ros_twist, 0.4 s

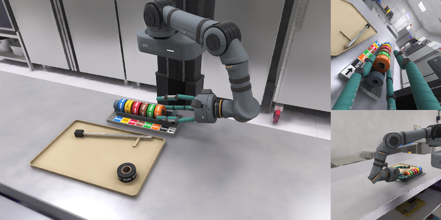R 360 191 70, 19 -96 -20, 5 -20 98, 66. Base. Camera 991 624 592, -68 -46 -57, -54 84 -3

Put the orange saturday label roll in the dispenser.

twist: {linear: {x: 0.000, y: 0.000, z: -0.003}, angular: {x: -0.01, y: 0.00, z: 0.00}}
gripper: {position: 0.077}
cmd_vel: {linear: {x: 0.000, y: 0.000}, angular: {z: 0.000}}
